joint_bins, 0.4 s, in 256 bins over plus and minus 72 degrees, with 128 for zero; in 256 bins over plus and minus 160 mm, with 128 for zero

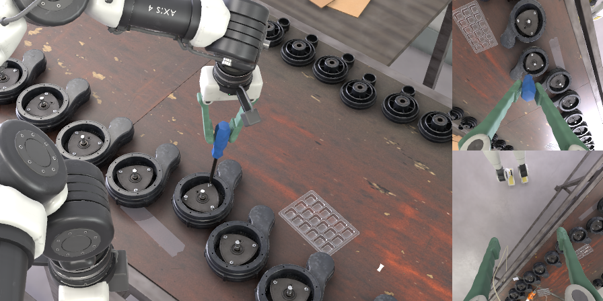R joints 156 -9 -92 87 -83 39 -172, 425 86 405, 0 0 -100, 0 100 0, 124. L joints -37 147 27 61 -64 39 -154, 634 565 201, -9 8 -99, -99 -6 9, 23. Torso joints 464. Camera 503 -343 1241, 10 64 -77, 99 -12 3

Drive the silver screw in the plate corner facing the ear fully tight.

127 128 128 128 128 128 128 255 123 124 144 124 114 119 184 0 129
